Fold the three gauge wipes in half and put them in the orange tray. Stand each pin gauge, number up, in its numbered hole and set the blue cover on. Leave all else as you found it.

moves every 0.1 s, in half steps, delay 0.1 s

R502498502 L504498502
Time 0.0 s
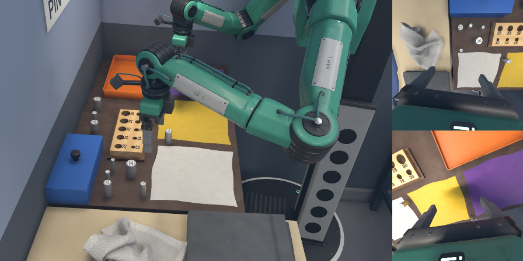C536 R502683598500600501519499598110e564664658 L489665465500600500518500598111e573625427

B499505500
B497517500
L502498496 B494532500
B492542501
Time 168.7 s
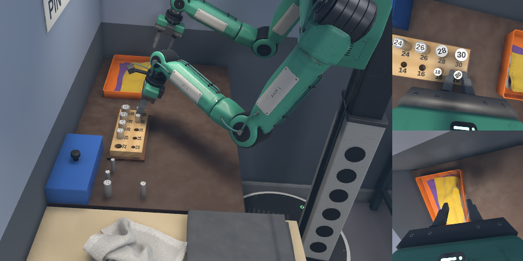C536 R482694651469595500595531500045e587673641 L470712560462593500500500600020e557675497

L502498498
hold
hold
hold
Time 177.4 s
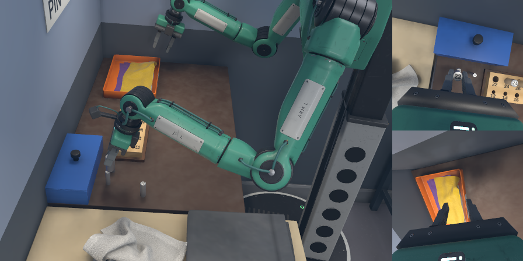C536 R482694650469595500595531500045e587673641 L457699480462593500500501600022e563667447

L504494563
L505496565
L503496565
L502496562
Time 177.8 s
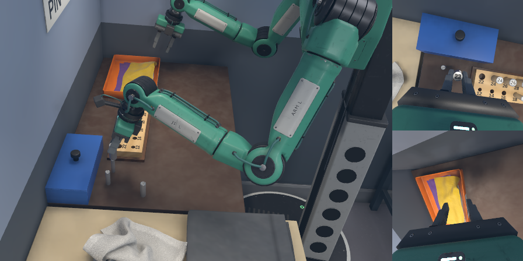C536 R482694651469595500595531500045e587673641 L457699492462593500500501600022e561669452

L504498563
L504498559
L503496553
L503496545
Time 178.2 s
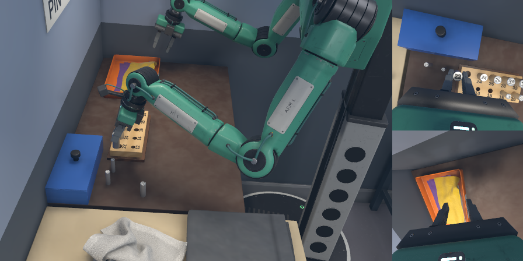C536 R482694651469595500595531500045e587673641 L457699505462593500500501600022e558671461

L504500535
L503502526
L502510518
L501518514
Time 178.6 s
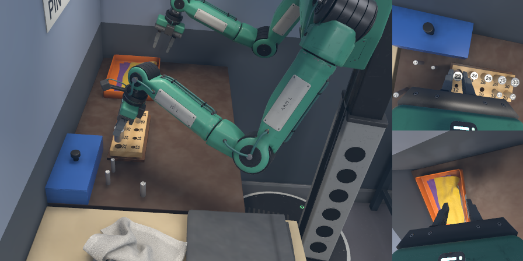C536 R482694651469595500595531500045e587673641 L458700512462593499500501600022e556672466

L501520510
L501518506
L504512502
L502504502
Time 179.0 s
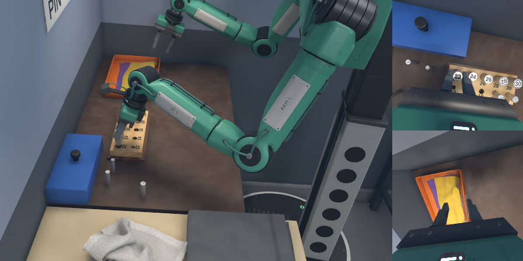C536 R482694651469595500595531500045e587673641 L458705514462593500501501600022e557672468

L502500500
hold
hold
hold
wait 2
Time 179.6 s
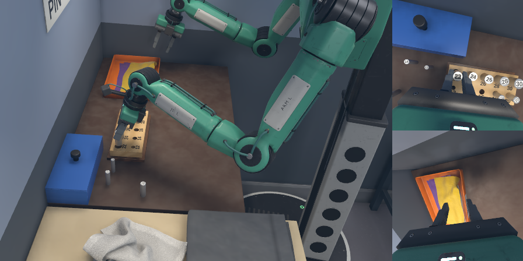C536 R482694651469595500595531500045e587673641 L458705514462593500501501600022e557672468

L502496498
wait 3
L500498498
L500500498
L500502498
L500504500
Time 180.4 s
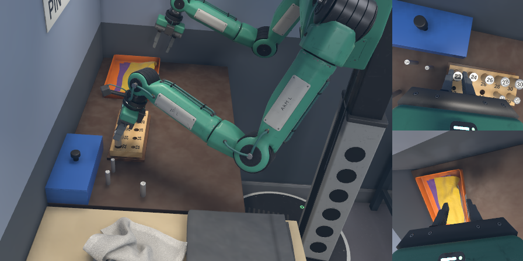C536 R482694651469595500595531500045e587673641 L457705514462593500501501600022e557672468

L502504500
L502504500
L502506498
L502506500
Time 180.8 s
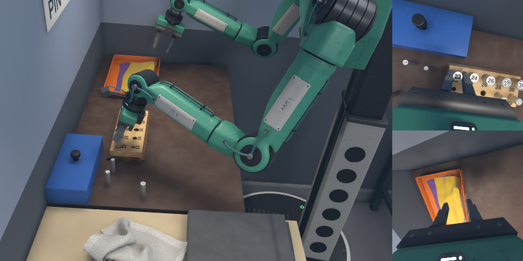C536 R482694651469595500595531500045e587673641 L457707514462593500501501600022e557673468

L502508500
L502510500
L502508498
L502508498
